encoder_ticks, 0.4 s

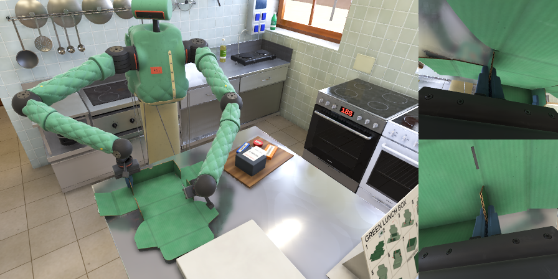R joints 81 59 -97 109 80 -77 44, 721 -334 42, 0 1 -100, 13 -99 -1, 2. L joints 78 3 -95 43 116 -105 -131, 865 -80 36, -66 -8 -75, 12 -99 0, 2. Torso joints 764. Base. Camera 1715 -340 938, -76 31 -57, 37 93 1
2970,2717,940,3285,2960,1173,2550,2,2936,2082,968,2539,3371,853,554,2,764,0,0,2048

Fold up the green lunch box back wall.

2968,2717,938,3284,2959,1176,2550,0,3007,2188,913,2836,3229,1082,707,0,763,0,0,2048
